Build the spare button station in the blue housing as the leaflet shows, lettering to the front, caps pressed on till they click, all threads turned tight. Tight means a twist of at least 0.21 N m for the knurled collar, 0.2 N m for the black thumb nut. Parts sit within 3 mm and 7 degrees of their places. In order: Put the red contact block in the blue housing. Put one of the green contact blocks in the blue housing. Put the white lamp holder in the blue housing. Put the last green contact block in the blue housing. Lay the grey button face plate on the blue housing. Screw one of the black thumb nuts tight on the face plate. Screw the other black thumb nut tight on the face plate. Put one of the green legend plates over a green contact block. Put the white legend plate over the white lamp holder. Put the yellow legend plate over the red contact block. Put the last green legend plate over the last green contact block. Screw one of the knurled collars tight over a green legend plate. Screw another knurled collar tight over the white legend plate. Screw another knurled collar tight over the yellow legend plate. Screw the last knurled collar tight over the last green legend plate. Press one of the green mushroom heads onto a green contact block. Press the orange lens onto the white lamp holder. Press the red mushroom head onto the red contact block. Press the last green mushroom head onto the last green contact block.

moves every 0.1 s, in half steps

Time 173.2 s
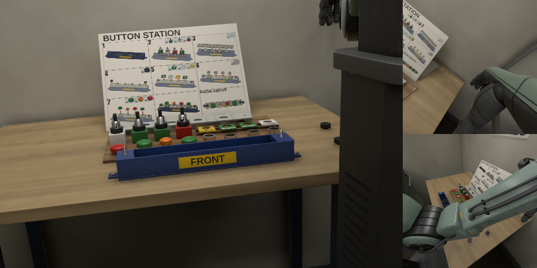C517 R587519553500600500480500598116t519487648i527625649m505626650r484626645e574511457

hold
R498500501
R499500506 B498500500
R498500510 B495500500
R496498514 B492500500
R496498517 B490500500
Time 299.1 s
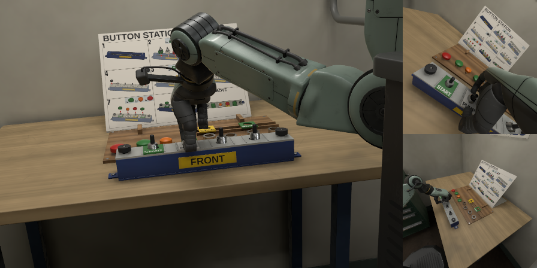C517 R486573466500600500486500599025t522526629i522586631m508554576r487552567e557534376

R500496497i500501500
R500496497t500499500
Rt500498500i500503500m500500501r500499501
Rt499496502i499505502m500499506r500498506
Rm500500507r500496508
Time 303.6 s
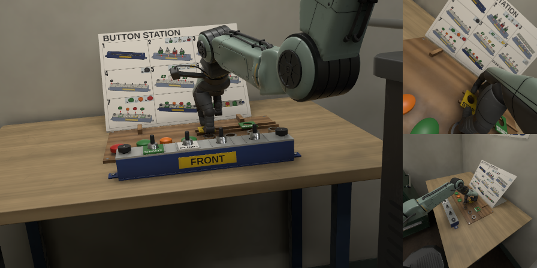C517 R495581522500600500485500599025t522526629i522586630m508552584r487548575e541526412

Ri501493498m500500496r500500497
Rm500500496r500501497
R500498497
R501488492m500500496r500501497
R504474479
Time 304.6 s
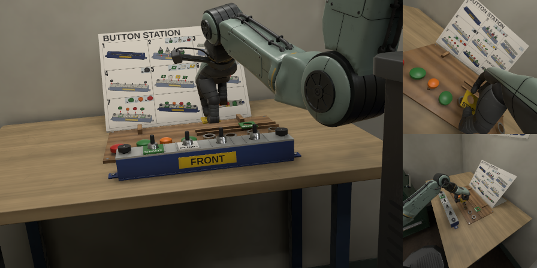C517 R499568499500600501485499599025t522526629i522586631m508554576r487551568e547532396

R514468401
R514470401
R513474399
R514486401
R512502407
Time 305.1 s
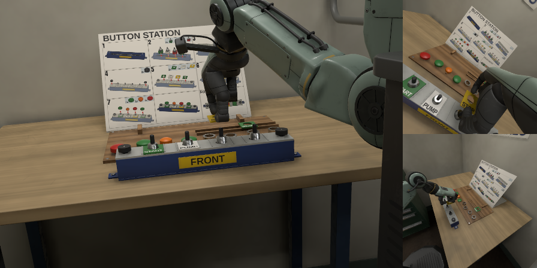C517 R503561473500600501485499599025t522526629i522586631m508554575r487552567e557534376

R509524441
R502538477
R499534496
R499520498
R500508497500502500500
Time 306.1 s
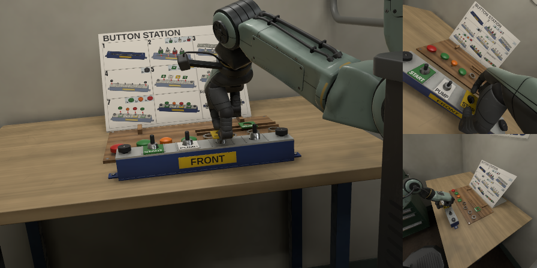C517 R504568468500600500486500599025t522526629i522586631m508554575r487552567e562534369

R500506497
R500508497
R500510497500502500500
R500512497
R500512497
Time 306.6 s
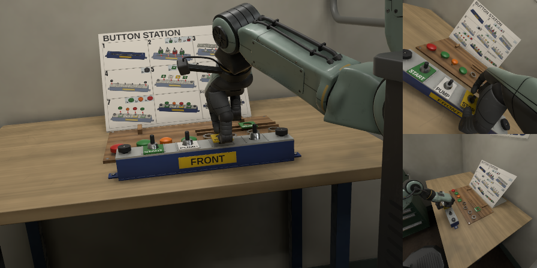C517 R504570468500600500487500599025t522526629i522586631m508554575r487552567e562534369

R500510497
R500510497
R500512497
R500510497
R500506497
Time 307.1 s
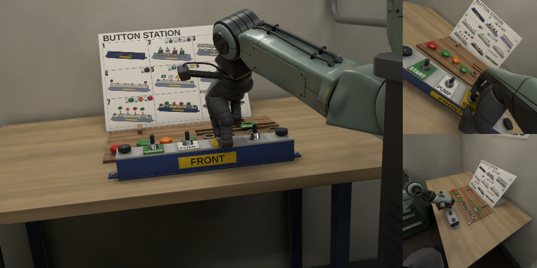C517 R504573468500600500486500599025t522526629i522586631m508554575r487552567e563534368

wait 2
R500502497t500503499i501496499
R500498497t500500501i500499500
R500496497t500499500i500501500
R499494498
Rt500498500i500502500m500500501r500500501
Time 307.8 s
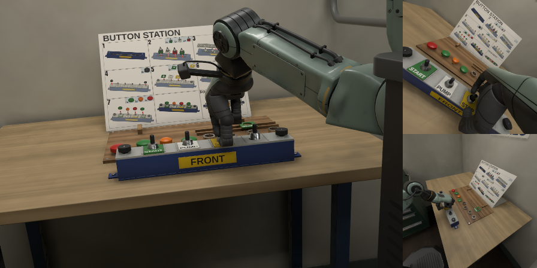C517 R504572468500600500486500599026t522525629i522586631m508554575r487552567e563534369

Rt499496502i499505502m500499506r500498505
Rt499497501i499504501m500498509r500499506
Rm500498509r500499506
R502498499m500500507r500499506
R502484499m500501505r500498505
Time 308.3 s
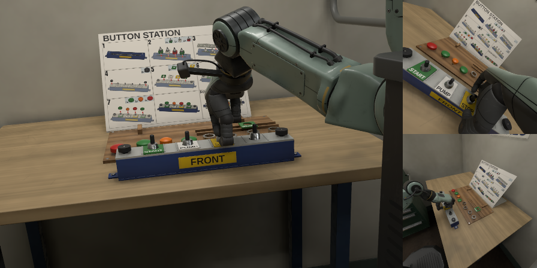C517 R504571468500600500486500599031t521522630i521591632m508552586r487550575e563534369

R504468505t500498503i500502503r500498504
R515468534i499502504
R526476564
R533490581
R537502586
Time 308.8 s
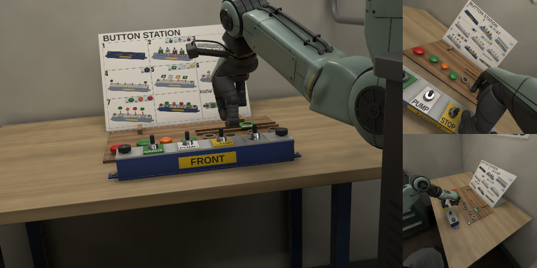C517 R509565481500600499486501599034t521520633i521593636m508553589r487548579e556534377

R537508586
R537510586
R537512586503498500500
R538512588
R537514586
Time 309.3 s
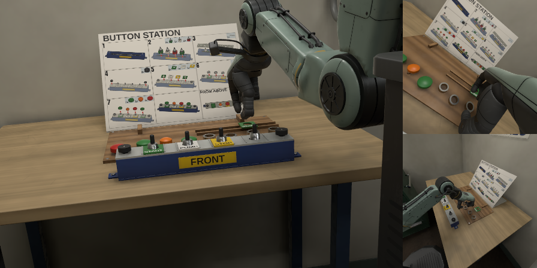C517 R518567506499600499485501599034t521520633i521593636m508553589r487548579e552532395

R534516583
R530518571
R523518553
R513516531
R505512512
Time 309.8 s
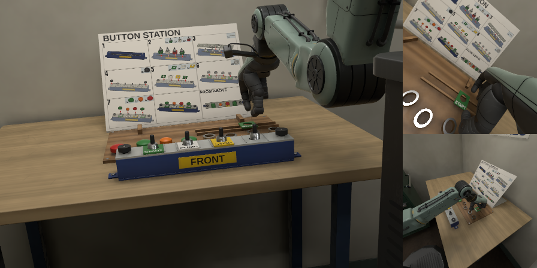C517 R525572524499600499485500599034t521520633i521593636m508553589r487548579e551529409

hold
R500502497
hold
hold
R493516504
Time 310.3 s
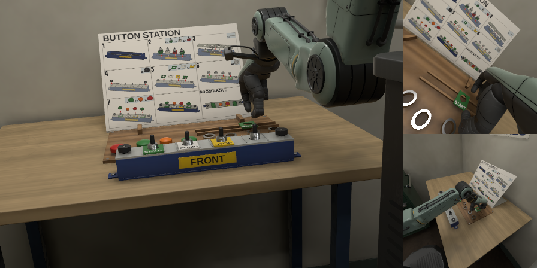C517 R525573524500600500485500599034t521520633i521593636m508553589r487548579e551529409

R486532511
R489540509
R494536502
R499522498
R500506497
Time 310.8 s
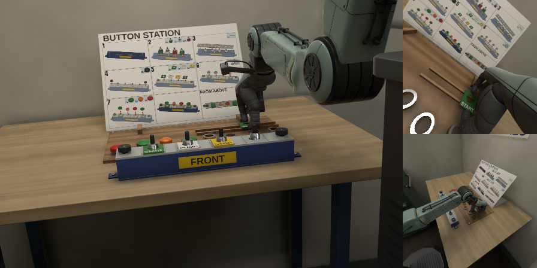C517 R523581526500600500485500599034t521520633i521592636m508553589r487548579e550528410

Ri500501500
Rt500502497i500499497
Rt501505495i501496494
Ri501496496
Rt501503498i501496498
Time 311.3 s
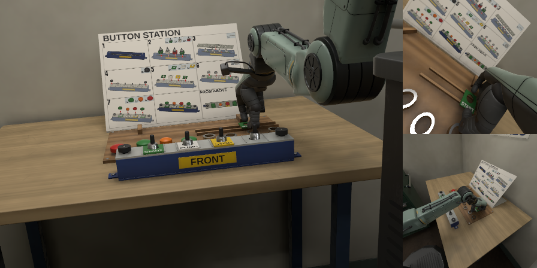C517 R523581526500600500485500599028t522524629i522589631m508553589r487548579e550528410

Ri501495500
Rt500501500i501495500
Rt500502500i501495500
Ri500499499
Rt500504499i500497498m500500498r500501499
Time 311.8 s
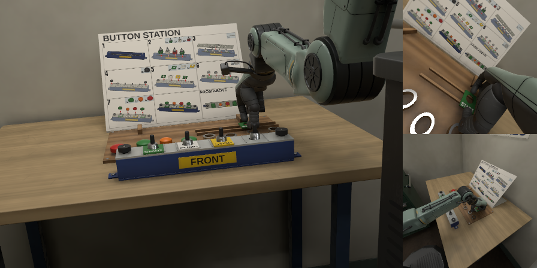C517 R523581526500600500485500599025t522525629i523585631m508553589r487548579e550528410

Rt500506498i500494497m500500496r500500496
Rt500506498i501493498
Rm500500496r500500496
Rm500500496r500500497
Rm500500496r500500497
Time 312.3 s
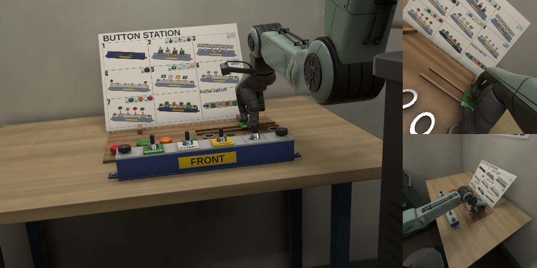C517 R523581526500600500485500599025t522526629i522586631m508553583r487548574e550528410

Rm500500496r500501497
R499498496
R498490488m500500497r500501497
R499478477m500500497r500501497
R499468449
